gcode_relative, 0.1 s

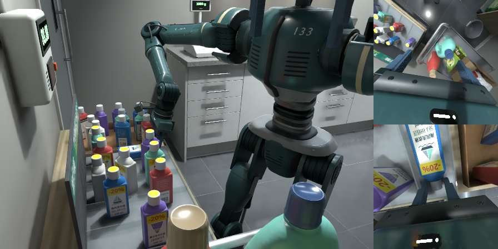R 323 -310 29, 23 -11 -97, -41 -91 1, 40. L 438 199 479, 0 0 -100, 0 100 0, 110. Base. Camera 834 409 529, -61 -67 -42, -74 67 1

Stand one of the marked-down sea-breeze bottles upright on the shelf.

T1 G91 G1 X0.3 Y0.0 Z-0.9 A0.0 B0.0 C0.0 S38.0
